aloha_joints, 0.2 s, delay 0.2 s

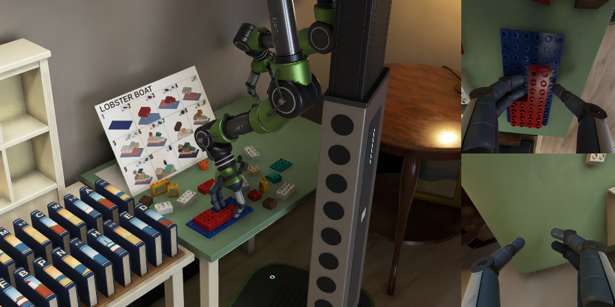R joints 18 -13 93 -38 -91 -72, 309 -365 876, 0 0 -100, 54 84 0, 42, tips 0 -30 146, 12 29 147, -12 29 147. L joints -14 -23 81 -2 -96 -4, 177 200 773, 3 -2 -100, -95 30 -4, 44, tips 0 31 146, 12 -30 147, -12 -29 146. Torso joints 830. Base. Camera -534 1718 1967, 36 -78 -51, -91 -42 1
[-0.239, -0.393, 1.406, -0.039, -1.674, -0.064, 0.35, 0.000, 0.031, 0.146, 0.012, -0.030, 0.147, -0.012, -0.029, 0.146, 0.308, -0.234, 1.622, -0.670, -1.595, -1.251, 0.33, 0.000, -0.030, 0.146, 0.012, 0.029, 0.147, -0.012, 0.029, 0.147, 0.830, 0.000, 0.000, 0.000]

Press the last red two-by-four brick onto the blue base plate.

[-0.238, -0.439, 1.528, -0.040, -1.751, -0.068, 0.35, 0.000, 0.031, 0.146, 0.012, -0.029, 0.147, -0.012, -0.029, 0.146, 0.307, -0.234, 1.621, -0.670, -1.595, -1.251, 0.33, 0.000, -0.030, 0.145, 0.012, 0.029, 0.147, -0.012, 0.029, 0.147, 0.830, 0.000, 0.000, 0.000]
